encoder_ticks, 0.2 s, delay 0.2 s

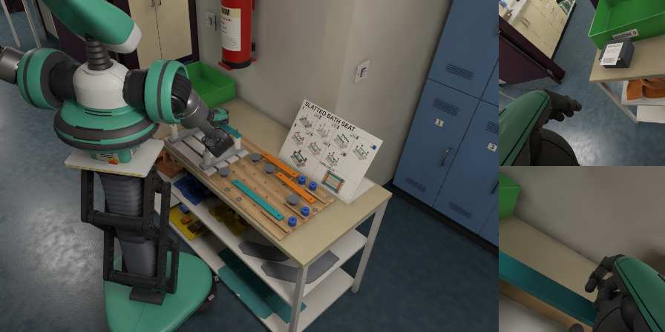R joints 20 24 -43 81 -26 -62 93, 553 -222 109, 35 -7 -93, 74 -58 32, 26, tips 16 19 107, 16 75 108, 6 43 72, -10 41 61, -22 39 56. L joints 23 123 -50 138 56 -24 58, 329 378 331, 0 0 -100, -100 -1 0, 96, tips 15 12 123, 21 -106 124, 4 -106 125, -13 -107 122, -28 -104 102. Torso joints 420. Base. Camera -1022 -634 1220, 75 13 -65, 18 -98 2
2271,2325,1561,2964,1754,1342,3109,26,16,19,107,16,75,108,6,43,72,-10,41,61,-22,39,56,2311,3450,1476,3616,2690,1779,2710,96,15,12,123,21,-106,124,4,-106,125,-13,-107,122,-28,-104,102,420,0,0,2048

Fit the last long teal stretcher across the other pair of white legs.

2270,2336,1571,3005,1772,1318,3083,26,16,18,107,16,75,107,6,44,73,-10,41,64,-21,39,59,2312,3451,1475,3617,2690,1779,2710,96,15,12,123,21,-106,124,4,-106,125,-13,-107,122,-28,-104,102,420,0,0,2048
